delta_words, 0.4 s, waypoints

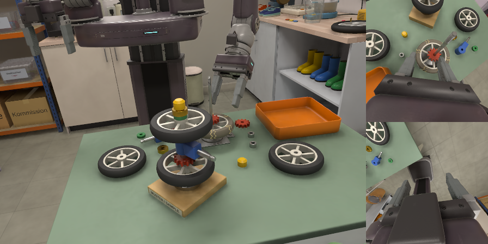R -367 133 763, 0 100 0, -99 0 13, 94. L 84 288 680, -35 76 -54, -84 1 55, 56. Camera 394, -4 45 89, 100 9 0

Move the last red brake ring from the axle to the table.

R right 0 tipaway 0 L left 37 down 18 near 15 ccw 13
